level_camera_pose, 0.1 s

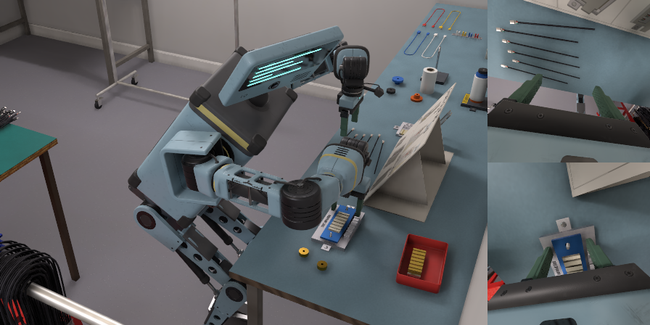R 285 1064 1318, -1 100 0, 88 1 -48, 64. L 334 957 1629, 1 100 -1, -47 0 -88, 97. Base. Camera 1091, -1 56 83, 100 2 0
R571766579499600500588501452064 L583739657501600499453500412097 B500500500

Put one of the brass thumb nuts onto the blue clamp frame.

R571762579
